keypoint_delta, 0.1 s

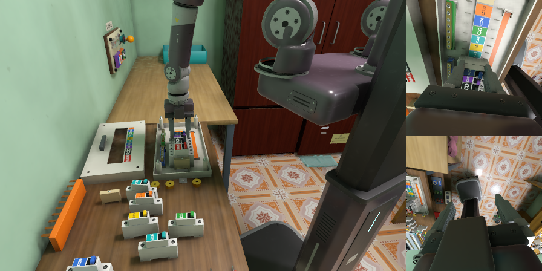R 341 132 1029, 0 100 0, 89 0 46, 94. L -74 431 725, 1 100 -1, 99 -1 12, 44. Base. Camera 502, 1 52 86, 100 -2 0

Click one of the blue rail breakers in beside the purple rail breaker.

R497500501501500501501500501 L500505500490499499509499502 B500500500
